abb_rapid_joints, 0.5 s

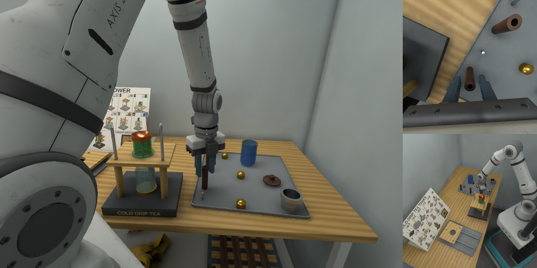R joints -18 32 120 0 28 -53, 493 138 70, 1 0 -100, 94 -33 1, 36. Torso joints 496. Base. Camera 67 -223 414, 69 62 -37, 67 -74 2
MoveAbsJ [-17.7,32.4,119.7,-0.1,27.5,-52.9], vmax, fine, tool0;
g_MoveTo 36.0;
Set_torso [495.5];
Set_base [0.0,0.0,0.0];

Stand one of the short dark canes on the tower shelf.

g_MoveTo 0.0;
Set_base [-0.1,0.0,0.0];
